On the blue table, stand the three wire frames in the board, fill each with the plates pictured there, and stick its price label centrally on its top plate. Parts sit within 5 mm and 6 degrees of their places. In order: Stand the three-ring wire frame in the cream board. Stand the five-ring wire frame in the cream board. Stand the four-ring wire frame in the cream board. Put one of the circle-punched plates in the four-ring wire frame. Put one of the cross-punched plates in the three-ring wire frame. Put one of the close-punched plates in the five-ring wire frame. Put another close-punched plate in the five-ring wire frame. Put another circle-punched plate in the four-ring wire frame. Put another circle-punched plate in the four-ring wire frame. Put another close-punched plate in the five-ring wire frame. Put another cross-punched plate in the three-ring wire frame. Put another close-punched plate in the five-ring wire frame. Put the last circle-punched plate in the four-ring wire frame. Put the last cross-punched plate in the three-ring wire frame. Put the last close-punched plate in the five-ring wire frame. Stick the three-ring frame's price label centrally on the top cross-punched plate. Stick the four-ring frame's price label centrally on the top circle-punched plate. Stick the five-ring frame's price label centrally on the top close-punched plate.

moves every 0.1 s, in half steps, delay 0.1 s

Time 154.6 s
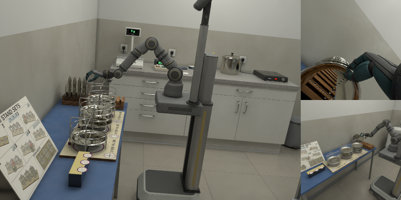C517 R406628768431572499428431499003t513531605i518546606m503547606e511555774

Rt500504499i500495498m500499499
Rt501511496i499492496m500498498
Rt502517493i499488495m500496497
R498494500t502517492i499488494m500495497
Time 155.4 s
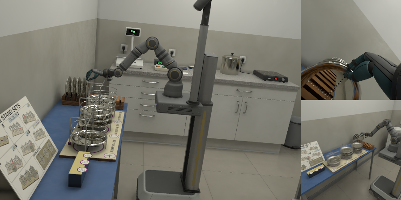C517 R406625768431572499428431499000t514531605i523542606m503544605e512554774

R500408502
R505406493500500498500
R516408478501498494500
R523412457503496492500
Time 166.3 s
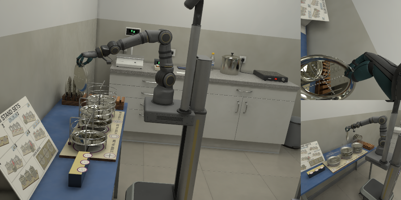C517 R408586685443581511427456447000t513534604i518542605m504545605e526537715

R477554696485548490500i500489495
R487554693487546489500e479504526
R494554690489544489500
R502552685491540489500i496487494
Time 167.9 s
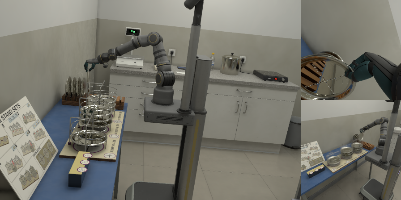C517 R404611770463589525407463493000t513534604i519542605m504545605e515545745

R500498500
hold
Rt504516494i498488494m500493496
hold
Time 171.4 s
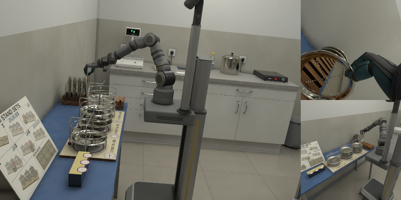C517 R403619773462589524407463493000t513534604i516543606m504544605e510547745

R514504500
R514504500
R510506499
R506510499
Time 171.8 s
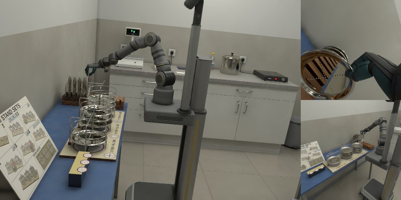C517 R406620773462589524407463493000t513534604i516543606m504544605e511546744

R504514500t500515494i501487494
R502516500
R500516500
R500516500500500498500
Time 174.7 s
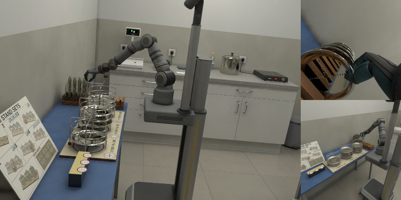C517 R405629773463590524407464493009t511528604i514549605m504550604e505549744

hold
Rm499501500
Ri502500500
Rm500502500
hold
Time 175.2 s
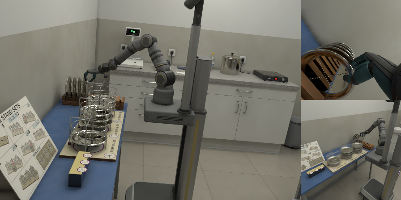C517 R405629773463590524407464493017t512524605i518554606m503554605e505549744

hold
R502490498m500502501
R507478493
R515460488
R523450487498500504500t501501500i500499500
R525450487494496517500m500498500
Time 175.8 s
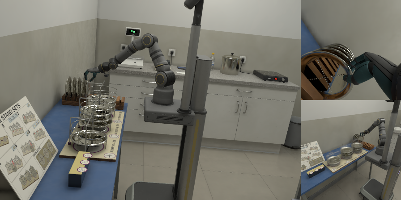C517 R406627772463590524407463493018t512524605i518554606m503555606e507547743

R527458491486492534500t500501500
R525478493477488547500
R521496494467488550500
R515514494467488546500
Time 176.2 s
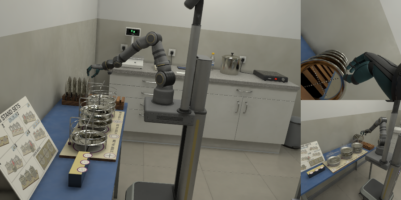C517 R410619770450585518413450493016t513525605i518553606m503554606e513544742

R509524493468490536500
R506522495478494522500
hold
hold
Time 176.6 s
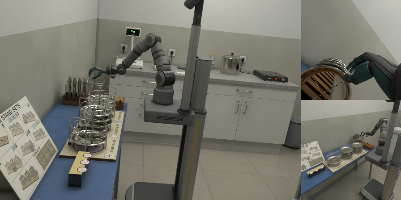C517 R412622768432573501427432498015t513525605i518553606m503553606e511548749

hold
hold
R499502510490500501500
R498502520480500500500
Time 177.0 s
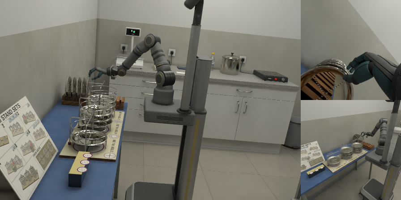C517 R412622768431572499428431499015t513525605i518553606m503553606e511549749

R497504530470500501500
R496504535466500500500
R495506533468500499500
R495506529472500499500
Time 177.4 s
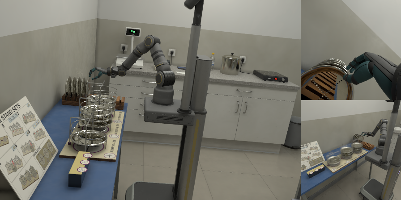C517 R412623772431571488428431510015t513525605i518553606m503553606e511551753

R488514515480500500500
R478522504
R473526495
R475526493t500503500i500496500m500496500
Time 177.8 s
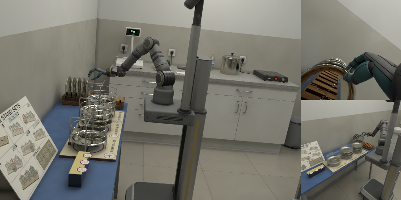C517 R410625775431569480428433517015t513525605i518553606m503553606e509555757

R481518494t500505500i500494500m500494500
Rt500505500i500494500m500494500
R494504499t500505500i500494500m500494500
Rt500505500i500494500m500494500
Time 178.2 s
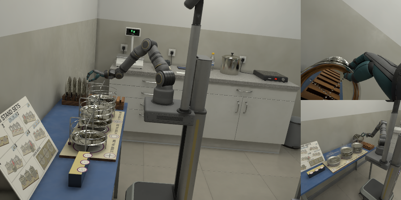C517 R407628774431569480428433518005t513530605i518547606m503548606e507557758

Rt500505500
Rt500504498i499496498m500498498
Rt501511495i499492496m501496497
Rt502517492i499489494m501494496
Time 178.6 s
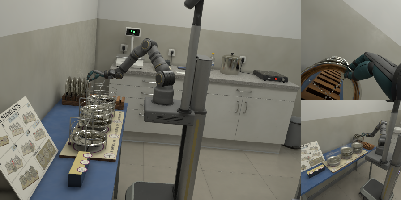C517 R406628774431569480428433518000t512531605i518544606m503545606e507558758

R500494500502500500500t502518492i499489495
R500484496504500500500t502517493
R501462490512500501500
R500438482522500500500
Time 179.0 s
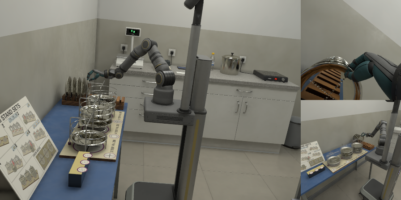C517 R406627774431570481428433517000t513533604i518543605m504544605e507557758

R499416476532500501500
R499406472536500500500
R504410461538500496500
R513426450535502490500
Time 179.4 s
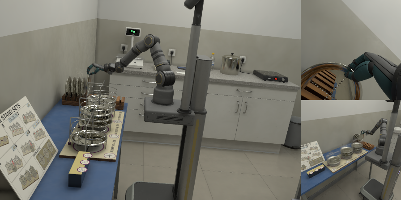C517 R406615770431572493428431505000t513533604i518543605m504544605e510550750

R515444434535502486500
R513458418533502484500
R506466405529500485500
R498470392526496483500
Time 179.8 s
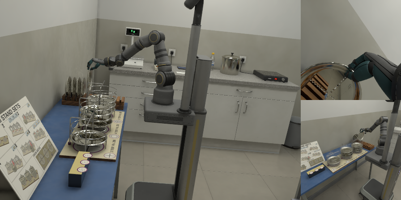C517 R409606760436576508423436493000t513533604i518543605m504544605e517542738

R493472378525490485500
R490472366525486487500
R486470355525480491500
R483468343525474493500
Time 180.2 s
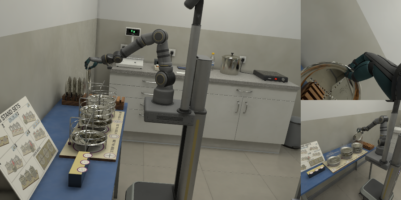C517 R408601741441579516419444481000t513533604i518543605m504544605e521538728

R482464333526468495500
R485462323526464497500
R490460316526460499500
R500462311526456501500
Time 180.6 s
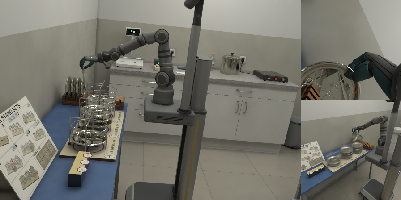C517 R405596714440578518423450460000t513533604i518543605m504544605e523537722

R509462308528452503500
R519462307528450503500
R529464306528450503500
R541466306528448503500
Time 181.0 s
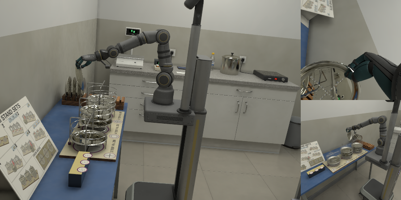C517 R407589683435575514437458434000t513533604i518543605m504544605e523537719

R554470309529448505500
R566474314531446505500
R579484320535448504500
R592492325537448504500e496508460
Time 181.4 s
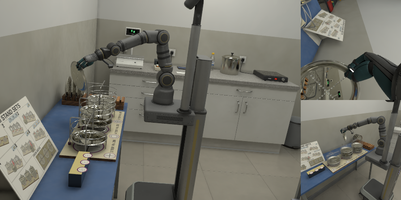C517 R415585653431572507460470413000t513533604i518543605m504544605e521538714

R607502334539448506500
R618512342541448506500
R629522355545448505500
R638530366547448505500
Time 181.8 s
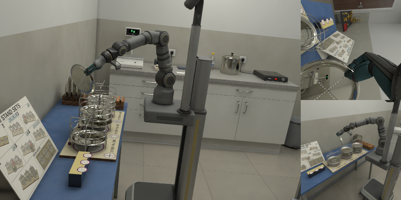C517 R432585626428569502488490401000t513533604i518544605m504544605e521539708

R648540379551448505500
R655550393553446506500
R661560408555446506500
R665568422555446506500
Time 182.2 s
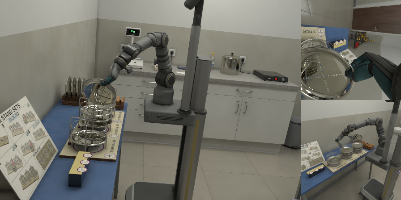C517 R456592606425566500517518403000t514535603i518544605m504544605e520541701

R666576438557444506500
R664582452559444508500
R660586469561444507500
R651592482561444509500
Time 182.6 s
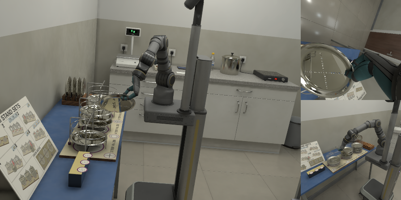C517 R482604595423564497542548423000t514535603i518544605m504544605e520544692

R640596495559444508500
R625600505559446508500t501514494
R602602511555450506500
R578606516553454506500
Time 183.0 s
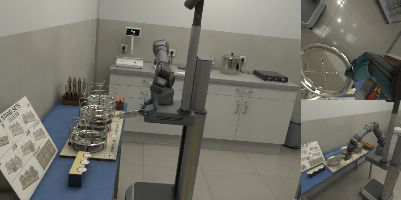C517 R505620594421561494558571459000t514535603i518544605m504544605e522550682

R548608517549462505500
R524604520543468503500
R504590518534476502500
R488570515526482501500
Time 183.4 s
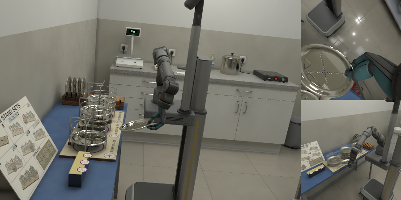C517 R513637596421560494561579492000t514535603i518544605m504544605e522559672

R481546510518490502500t500513495
R485526508
hold
hold
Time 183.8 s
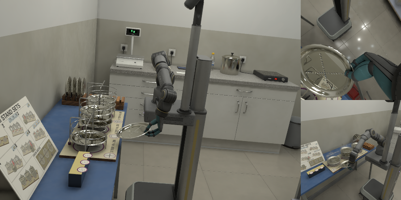C517 R511645597420560495560580504000t514535603i518544605m504544605e521565667

R498498502
hold
R498498502500498500500
R498500502497488506500
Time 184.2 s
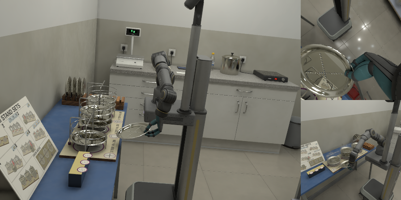C517 R511645598420560495560580504000t514535604i518544605m504544605e521565667

R496502504495476511500
R494504505492468515500
R494504505492464517500t499514494
R494504505492464517500
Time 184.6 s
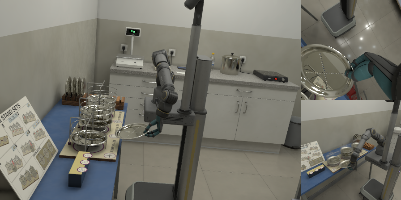C517 R510646597419556484555583509000t514535604i518544605m504544605e522563668

R494504505492464519500
R494504505492464517500
R493504507492464519500
R494504505492462517500
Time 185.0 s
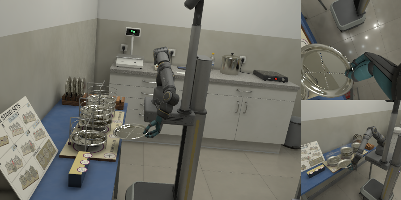C517 R509646597419546465544589515000t514535603i518544605m504544605e523559671

R492504505492464517500
R492504505492464517500
R494504505492468515500
R494504505495478511500
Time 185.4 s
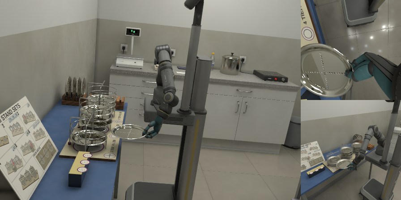C517 R508647597424536447532593518000t514535603i518544605m504544605e525556674

R498502504497488506500
hold
R498498502
hold
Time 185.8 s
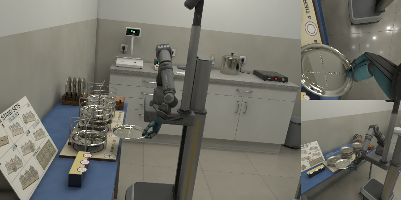C517 R508647597427533440527595519000t514535603i518544605m504544605e526554675

Rt499513495
R484498502500498500500
R462496502500496498500
R426496502
R392496502500496498500
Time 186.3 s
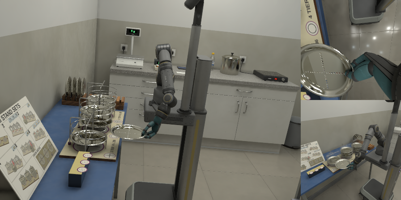C517 R507647597427533440527594519000t513535604i518544605m504544605e525554675

R365498500
R351500500
R353498500
R363498501
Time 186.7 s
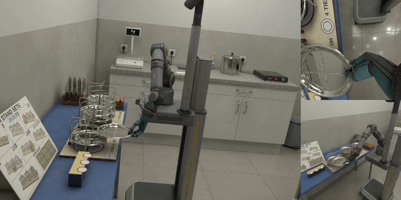C517 R488647597429534439528594519000t513535604i518544605m504544605e518555677

R382498503
R404500502
R426502502500502500500
R447506498500504500500
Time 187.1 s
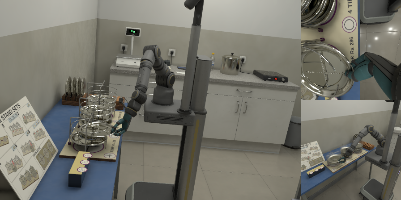C517 R468647596429534439528594519000t513535604i518544605m504544605e508558678

R464510498500506498500
R478510498
R488510499500504496500
R494506501
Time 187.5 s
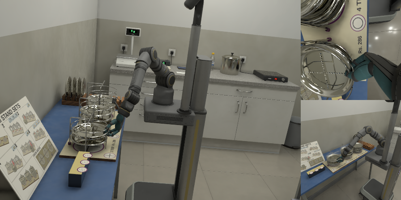C517 R460649596427534440529594519000t513535604i518544605m504544605e505562678

R496504500
hold
hold
hold
